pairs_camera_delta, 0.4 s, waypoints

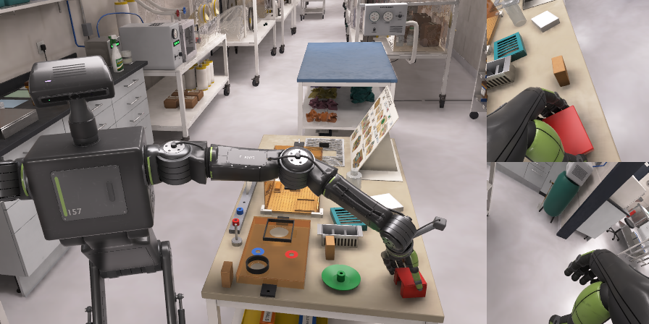R -642 260 801, 5 90 44, 85 19 -49, 63, tips 15 8 125, 21 86 126, 4 86 126, -13 86 122, -28 88 109. L 450 307 1167, 38 90 22, -2 25 -97, 67, tips 15 -7 124, 21 -88 125, 4 -89 125, -13 -89 121, -27 -86 109. Base. Camera 1665, -5 -90 -44

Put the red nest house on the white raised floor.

R: position x=+0 y=+0 z=+0 rotation rx=+0.1 ry=+0.0 rz=-0.1 grip=-1 thumb thumb_x=+0 thumb_y=+0 thumb_z=+0 index index_x=+0 index_y=+0 index_z=+0 ring ring_x=+0 ring_y=+0 ring_z=+0 little little_x=+0 little_y=+0 little_z=+0 | L: position x=-80 y=-55 z=-115 rotation rx=+3.9 ry=+17.2 rz=+10.9 grip=-15 thumb thumb_x=-1 thumb_y=-14 thumb_z=-1 index index_x=+0 index_y=+7 index_z=+0 middle middle_x=+0 middle_y=+6 middle_z=+0 ring ring_x=+0 ring_y=+2 ring_z=+0 | base forward=+0 left=+0 turn_left=+0.0
